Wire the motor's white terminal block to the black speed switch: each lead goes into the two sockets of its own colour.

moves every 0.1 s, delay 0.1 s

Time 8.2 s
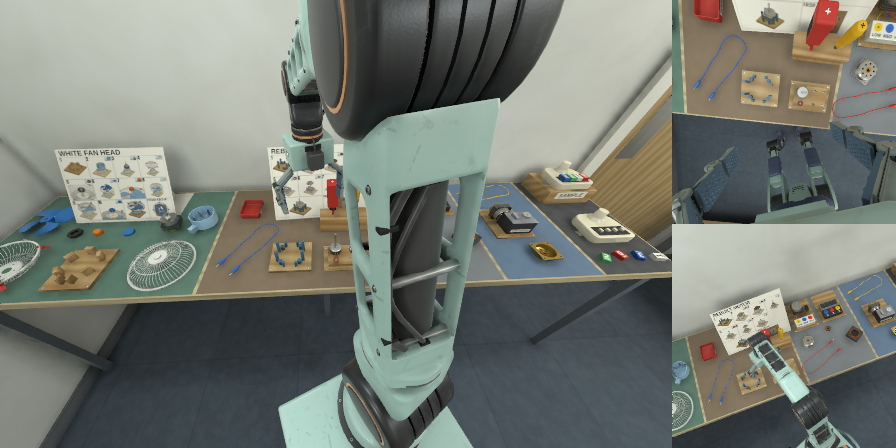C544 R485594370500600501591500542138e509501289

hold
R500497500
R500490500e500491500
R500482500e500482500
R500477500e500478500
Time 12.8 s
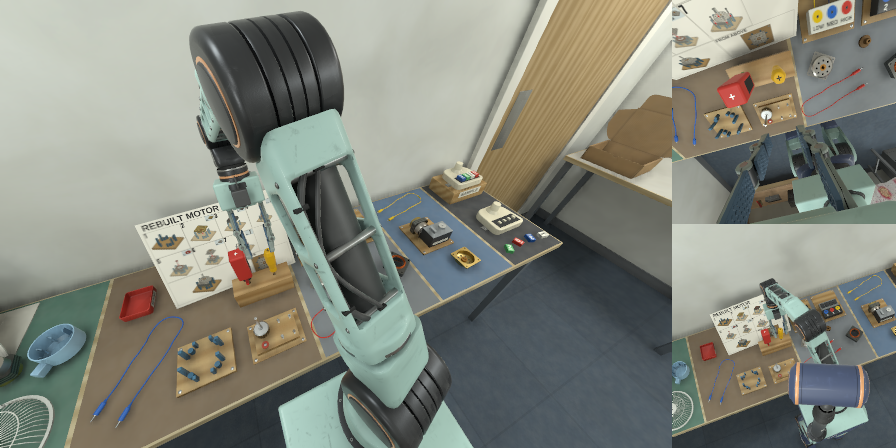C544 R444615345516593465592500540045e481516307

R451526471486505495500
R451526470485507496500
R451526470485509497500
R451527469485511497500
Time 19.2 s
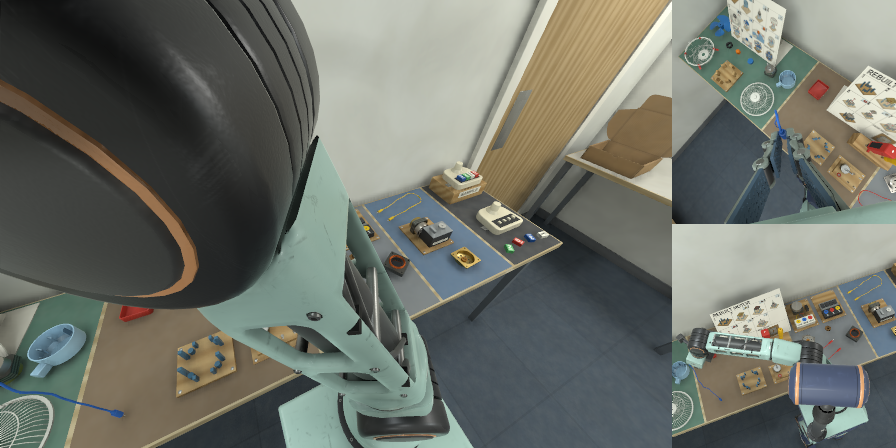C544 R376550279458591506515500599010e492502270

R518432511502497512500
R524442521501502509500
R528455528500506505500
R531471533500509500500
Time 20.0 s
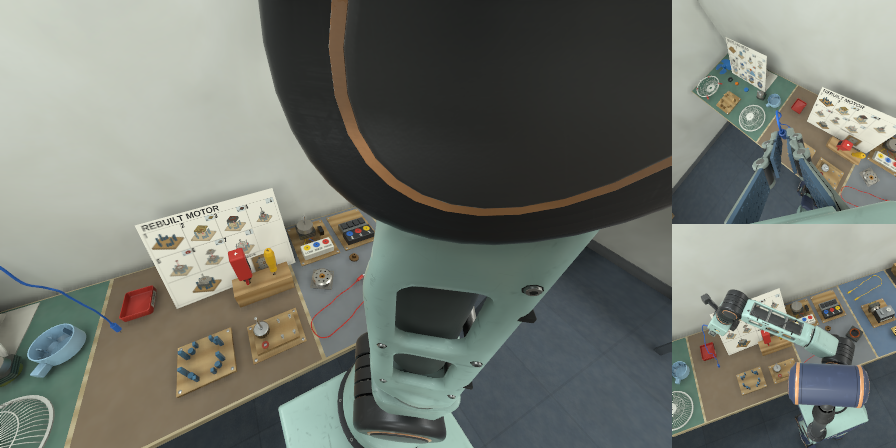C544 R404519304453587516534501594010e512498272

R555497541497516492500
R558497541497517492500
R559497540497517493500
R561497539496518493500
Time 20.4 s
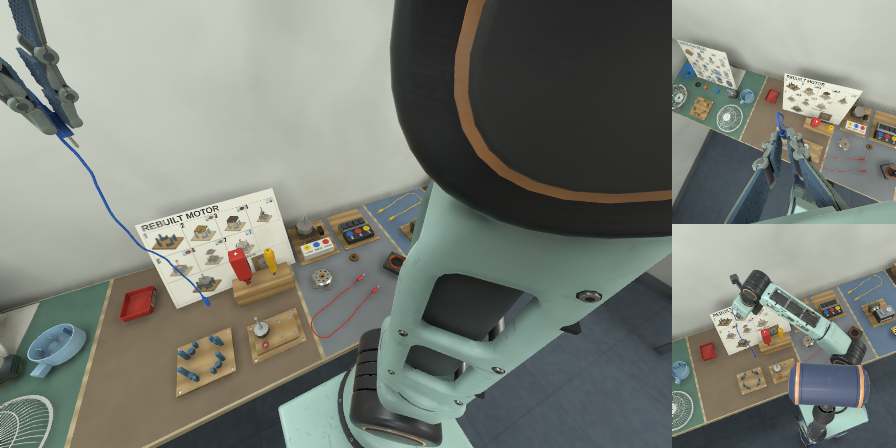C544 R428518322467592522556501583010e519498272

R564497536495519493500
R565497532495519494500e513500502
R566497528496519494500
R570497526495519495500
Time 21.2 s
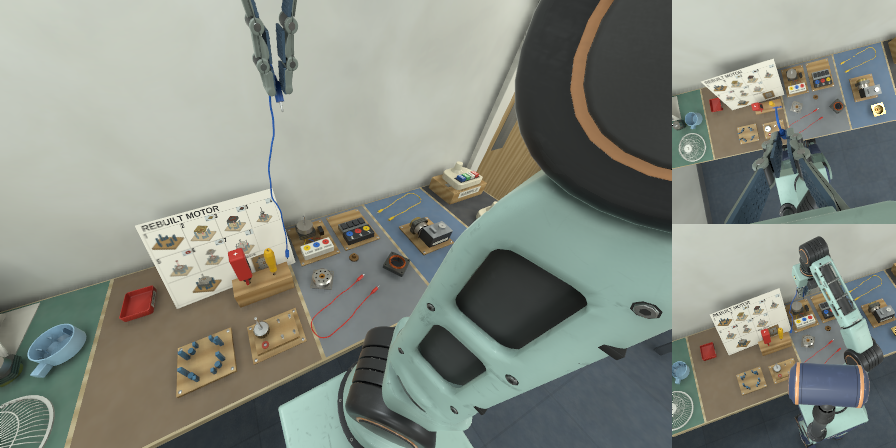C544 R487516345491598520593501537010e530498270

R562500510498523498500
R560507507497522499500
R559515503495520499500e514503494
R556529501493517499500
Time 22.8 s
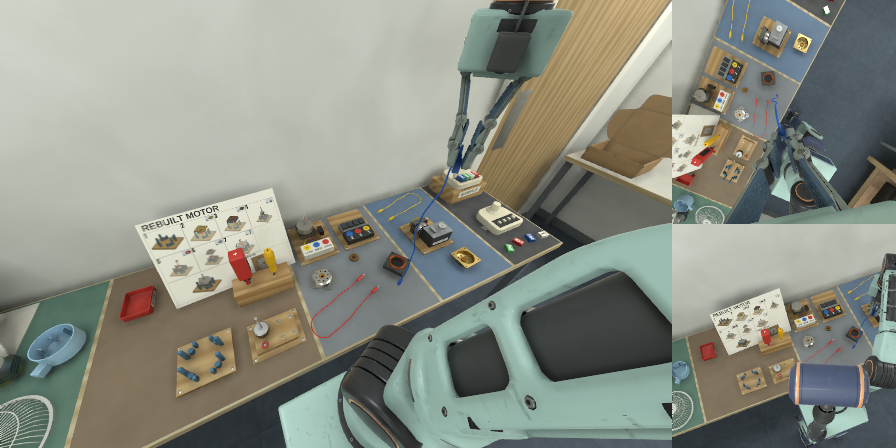C544 R555546343500600500592500461010e543502260

R506501499
R503500499
R502500499
hold
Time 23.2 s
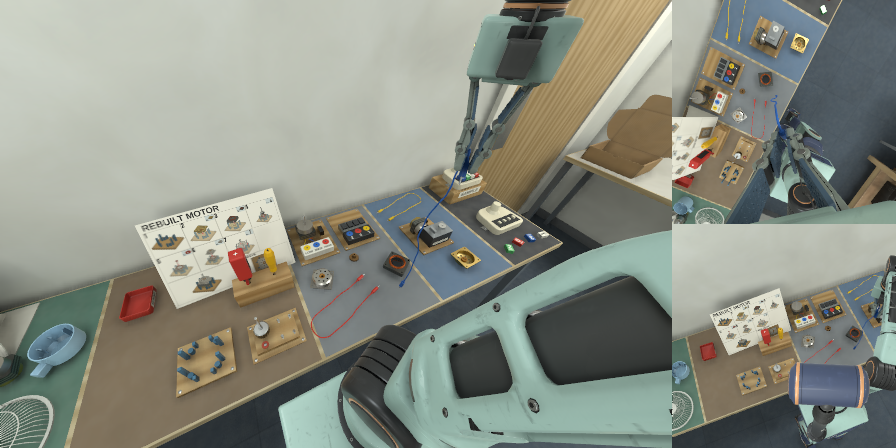C544 R557547342500600500592500461010e543502259

hold
hold
hold
hold
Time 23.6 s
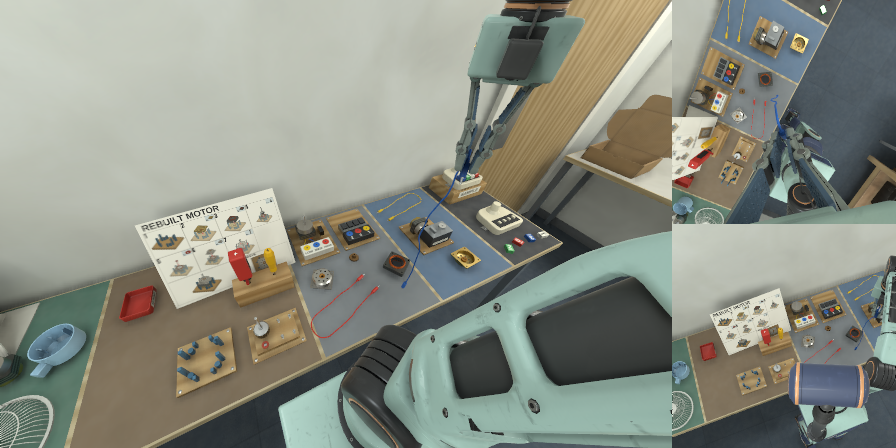C544 R557547342500600500592500461010e543502259

hold
hold
hold
hold
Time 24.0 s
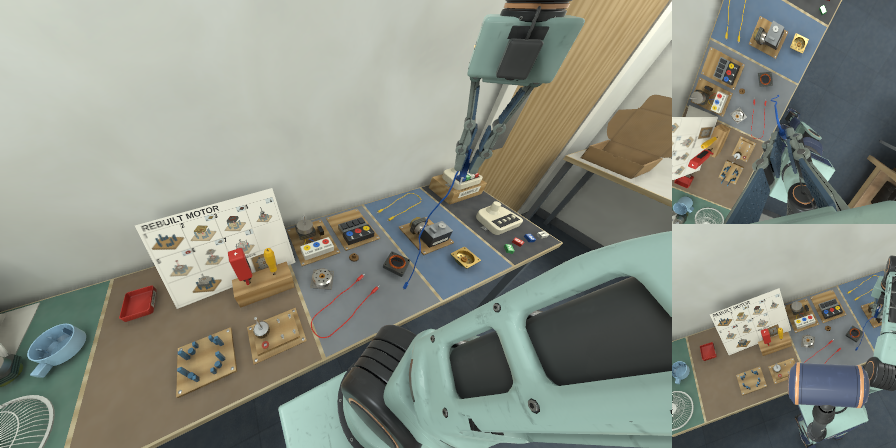C544 R557547342500600500592500461010e543502259

hold
hold
hold
hold
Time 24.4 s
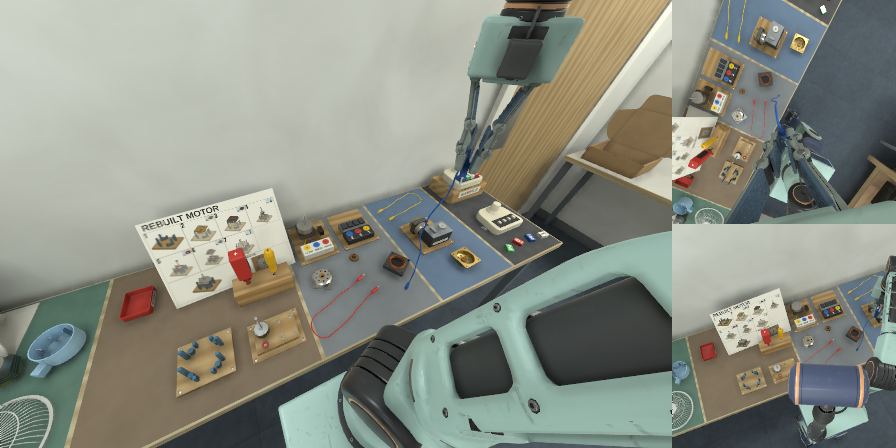C544 R557547342500600500592500461010e543502259

hold
hold
hold
hold
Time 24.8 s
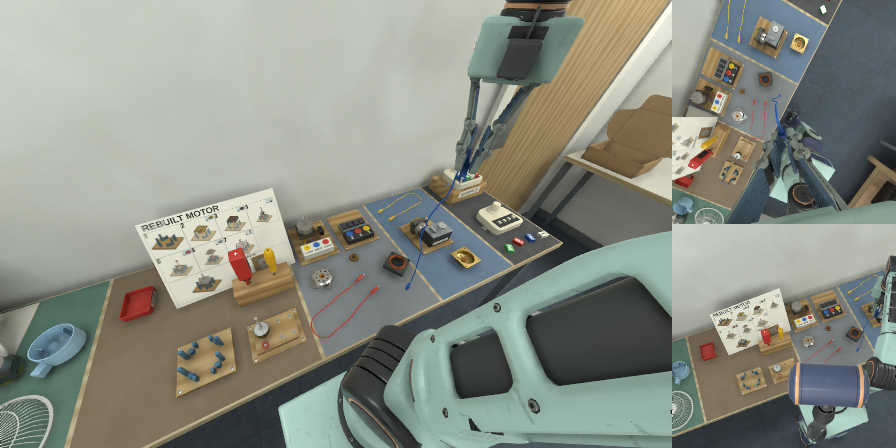C544 R557547342500600500592500461010e543502259

hold
hold
hold
hold
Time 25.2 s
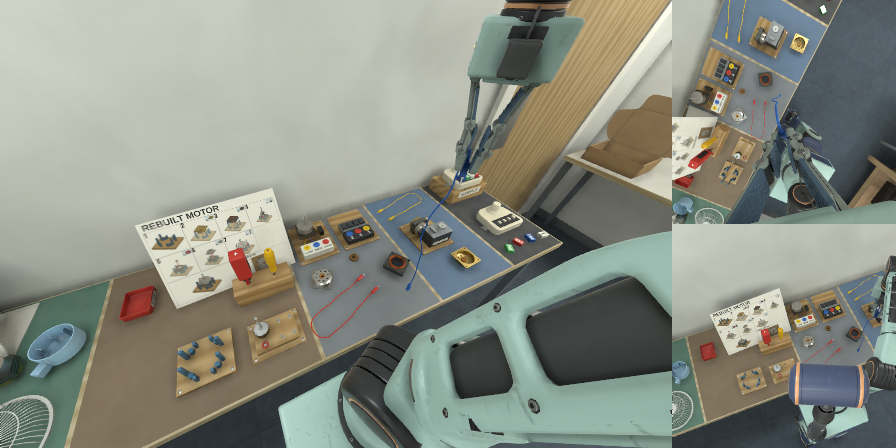C544 R557547342500600500592500461010e543502259

hold
hold
hold
hold
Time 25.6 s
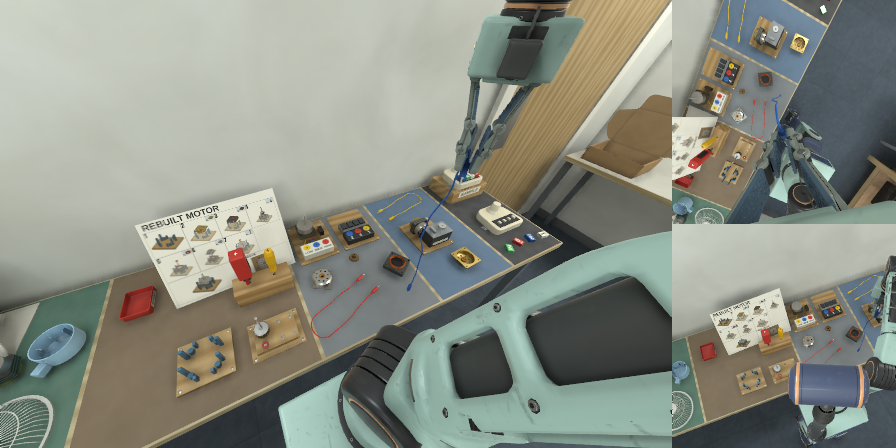C544 R557547342500600500592500461010e543502259

hold
hold
hold
hold
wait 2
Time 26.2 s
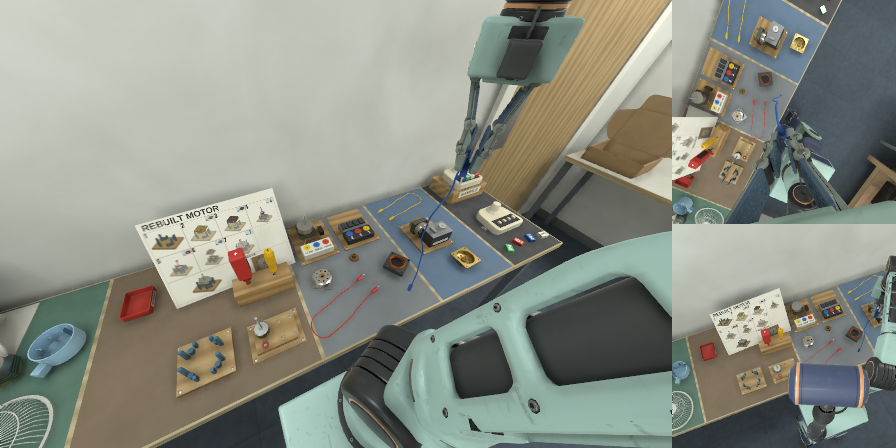C544 R557547342500600500592500461010e543502259

hold
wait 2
R499502500
R498506501500499500500
R497512501500498500500
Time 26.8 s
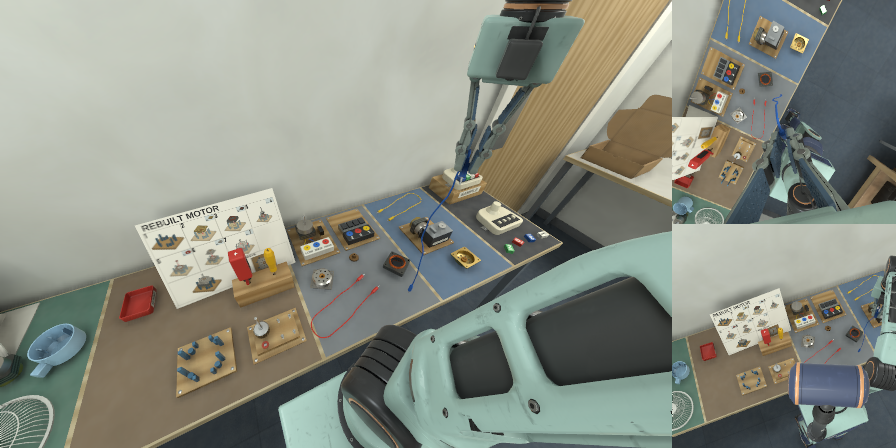C544 R556547342500600500592500461010e543502259

R494518501500496500500
R490523501500492500500
R484526502500487500500
R475524504500481500500e513504497
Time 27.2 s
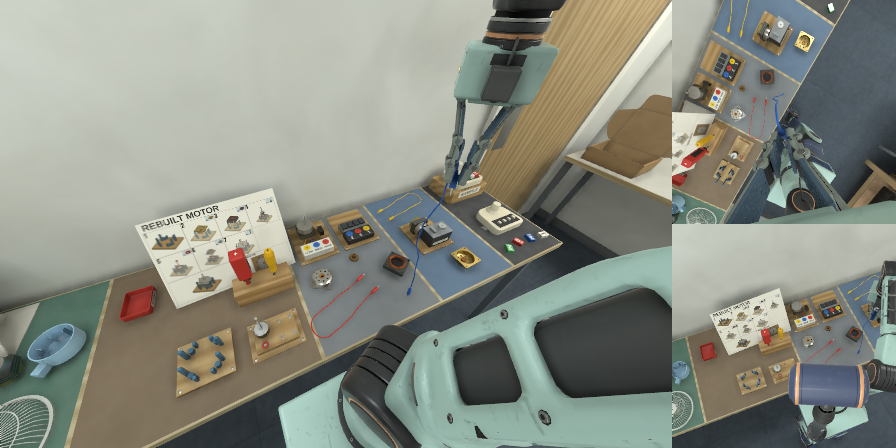C544 R553556343501600500595499469010e545503257

R465523505500475501500
R458521506500470501500
R455520506501467501500
R455520506501466501500
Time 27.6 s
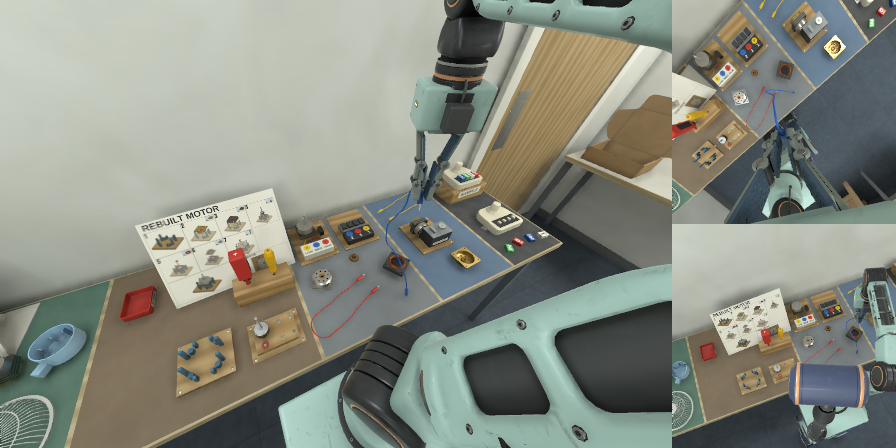C544 R537566345501600500600499509010e549504259

R455520506500466501500e503500516
R454520506500466501500e500499520
R454519506500466501500e495497520
R456519506500467501500e490496520
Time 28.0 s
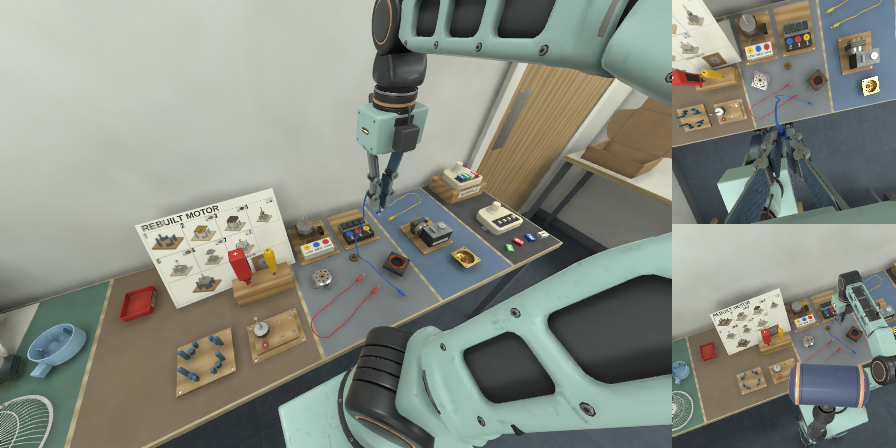C544 R517575348500600500582500557010e548503267

R456520506500467501500e486496520
R457521509501467502500
R462521512501470503500
R468526518502474505500
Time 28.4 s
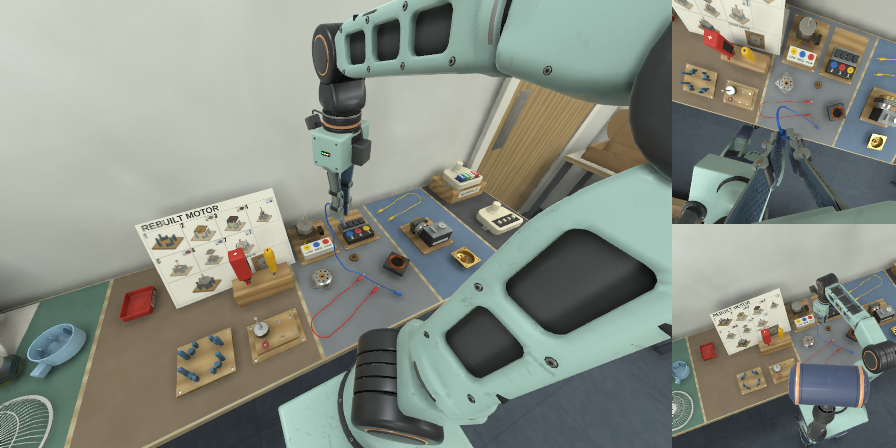C544 R498583351499600500544501590010e539500276

R474529522502478507500
R483526521502485507500
R492519519502492506500e429500498
R497516518502495506500e434505502
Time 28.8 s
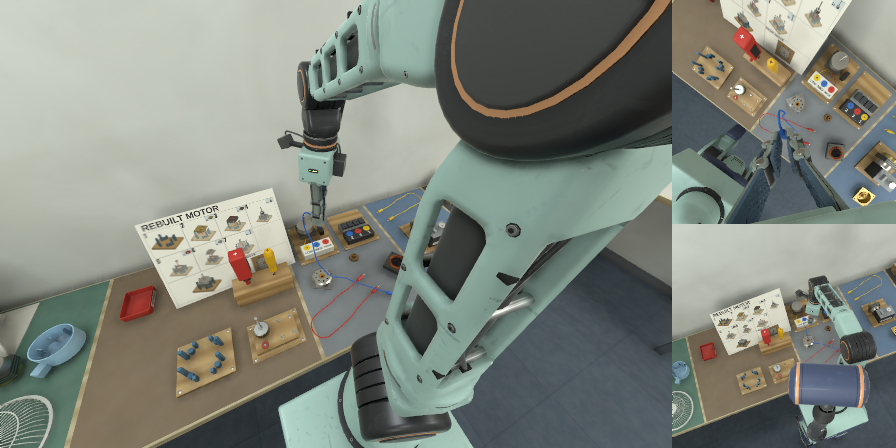C544 R488595358491600500517502599010e513499278

R497517519502496506500e453508512
R496517518502495505500
R497522522501495507500
R497528528501495510500
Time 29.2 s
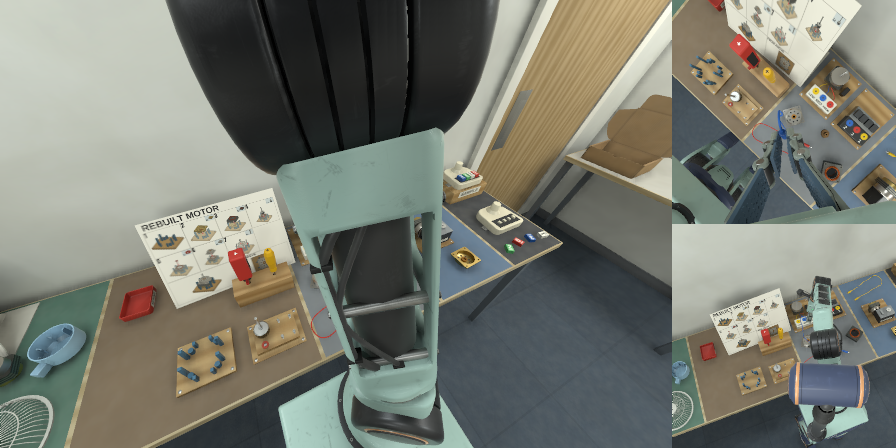C544 R486602366482598501509501600010e495503286

R498533534501494511500
R498539540502493513500e483528560
R497544545502492515500e490537570
R496547548501492516500e501544573
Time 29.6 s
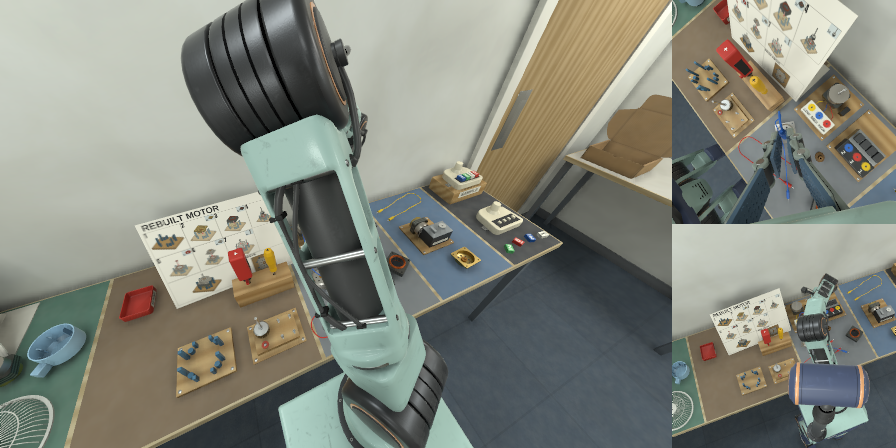C544 R485618382465594498499501600010e487515313

R497547547500492516500e511548570
R497547541500493514500e516550561
R497547534501495512500e517549549
R497544524501496508500e514542536
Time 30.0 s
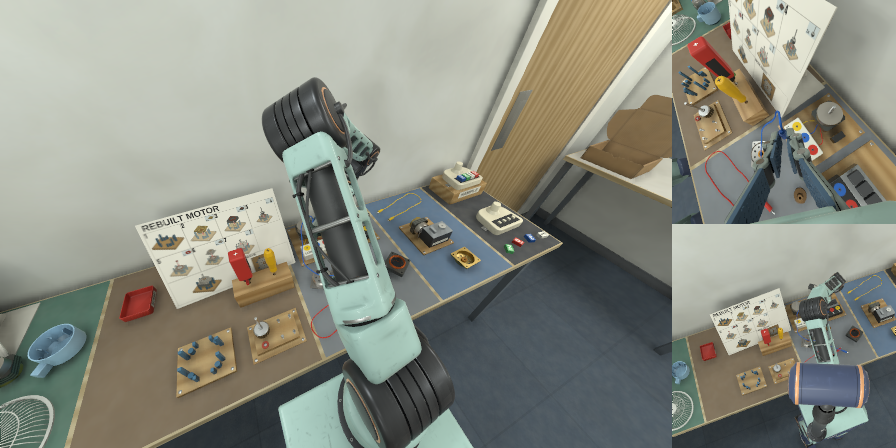C544 R483639401447584492486501599010e493538339

R498541515501498505500e510535526
R499537508e504528518
R499535502500500501500
R499525499
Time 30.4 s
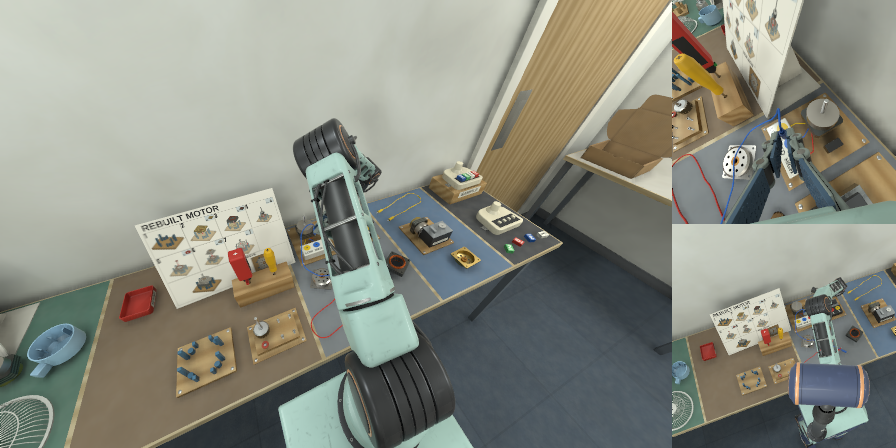C544 R483656407441580490483500599010e496551349

R500515500
R501507500
hold
hold
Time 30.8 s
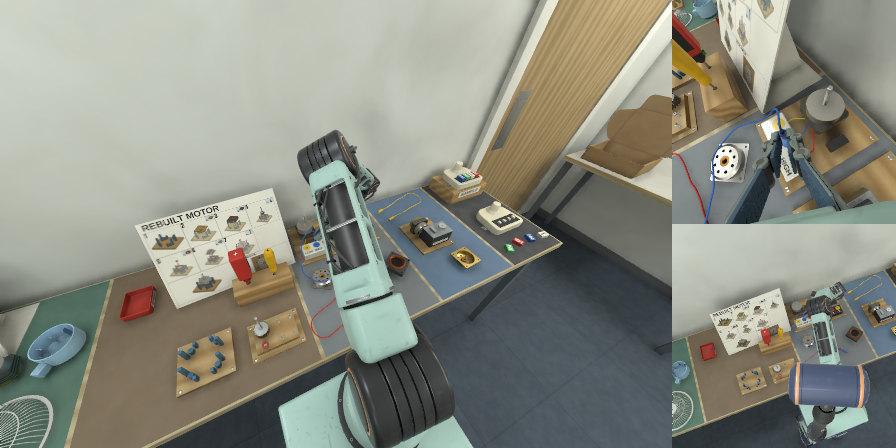C544 R483663407441580490483500599010e496553350

hold
hold
R501504500
R501507501500500499500
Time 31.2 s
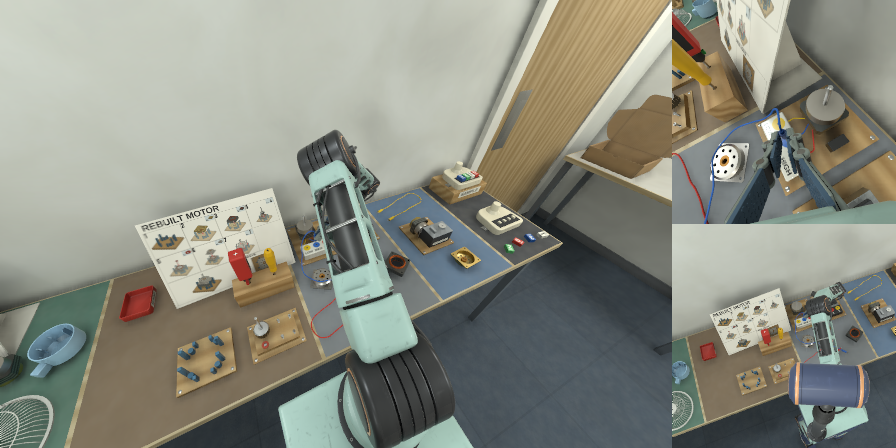C544 R483663407441580490483500599010e496554350

R501506501
R500504500
R500504499
R500506500
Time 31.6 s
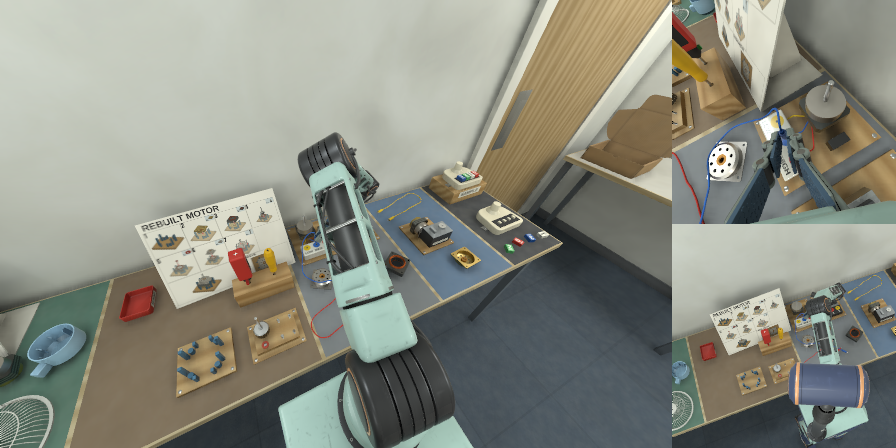C544 R483665407442581490483500599010e496555351

R500507500
R500507500
hold
R500503500
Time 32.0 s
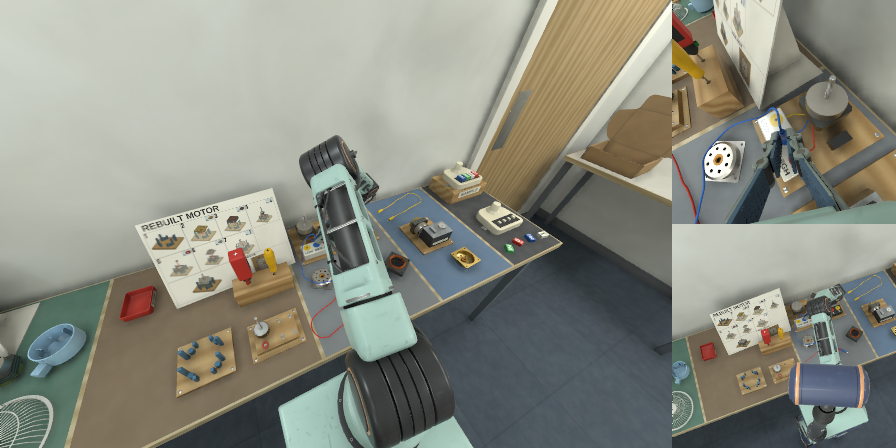C544 R483667407442581490483500599010e497556351

hold
hold
R500505500
R500508500
R500510500
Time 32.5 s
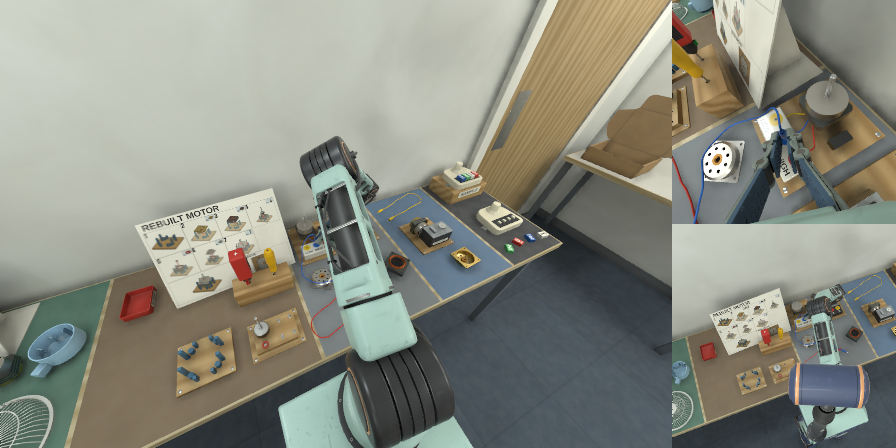C544 R483668407441580490483500599010e497557352

R500512500
R500514500
R500515499
hold
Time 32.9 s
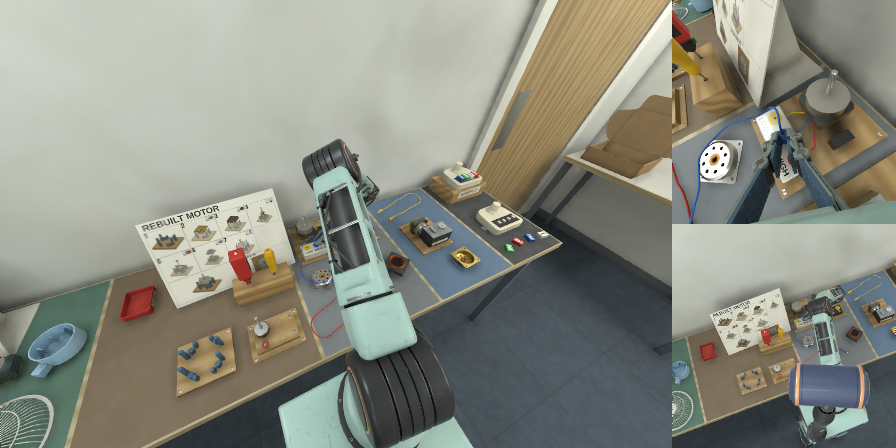C544 R483670408440580490483499599010e498559353

hold
R500514500e493507500
R500515500
hold
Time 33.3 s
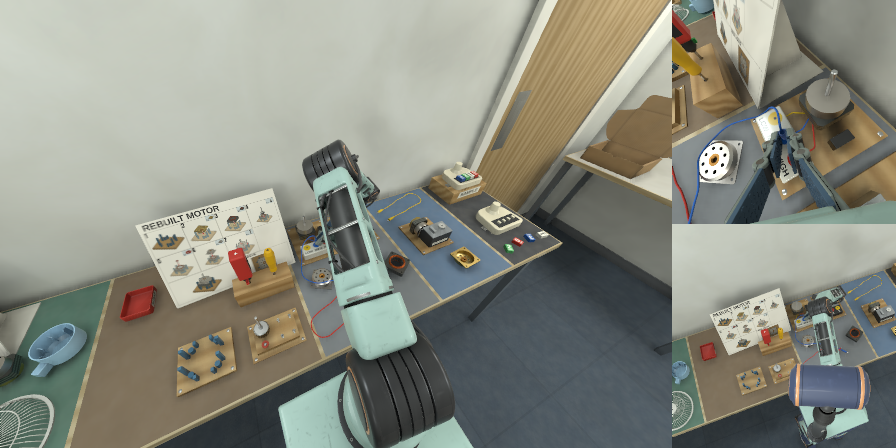C544 R483670408440579490483499599010e497559354

hold
hold
R500510500
R500506500
R500502500
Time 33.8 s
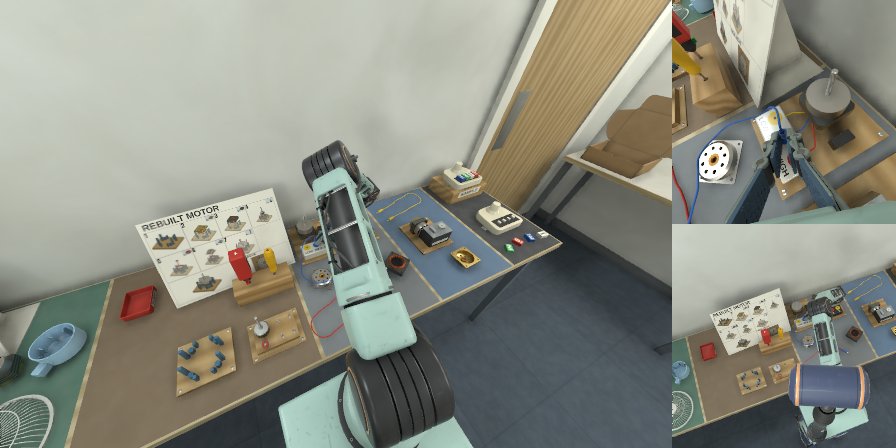C544 R483670408440580490483500599010e497559353

R500499500
hold
R500499500
hold
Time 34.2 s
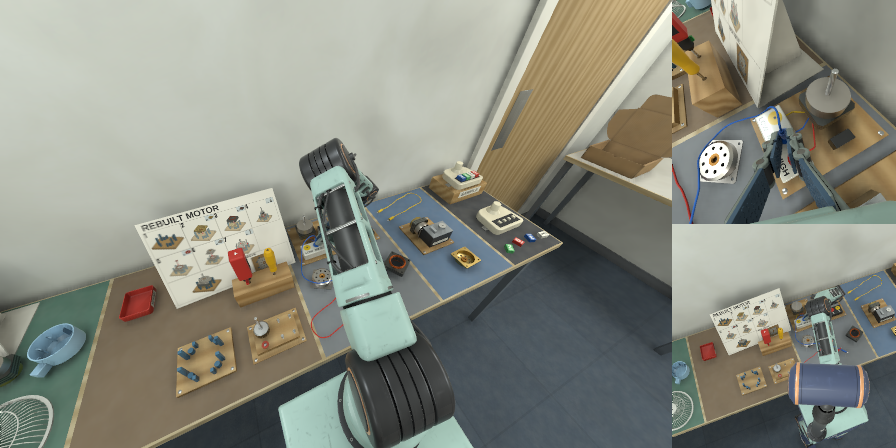C544 R483670407442581490483500599010e496558352

hold
R500499500500500500513
hold
hold
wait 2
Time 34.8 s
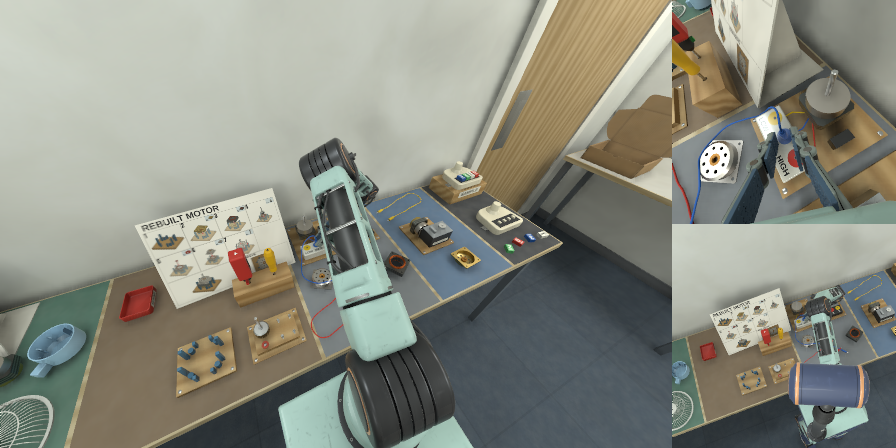C544 R483669407442581490483500599023e496558352

hold
R501495500
R502488500
R504477500
R505468501
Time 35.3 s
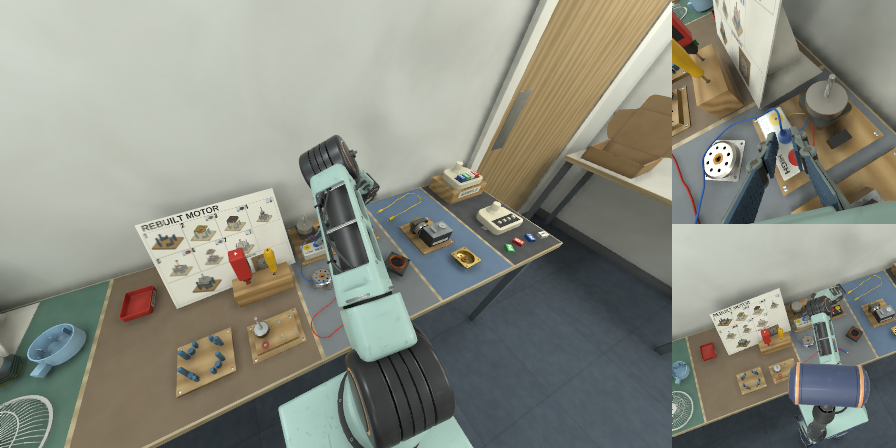C544 R484664407442581490484500599023e497554350

R506460501500501497500e494475486
R506456499501501493522e486470480
R509461491502502485500
R517471483502504478500
